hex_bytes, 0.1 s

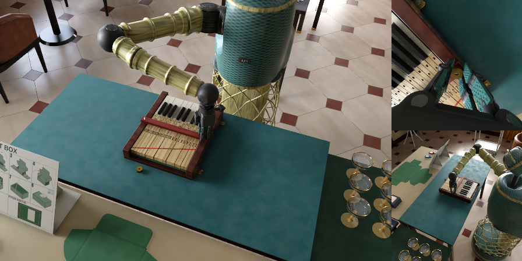R 66 1156 1060, 0 100 1, 20 1 -98, 22. Base. Camera 2050, 2 73 68, 100 -2 0

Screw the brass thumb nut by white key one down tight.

8008008008018067F5DE9800800800
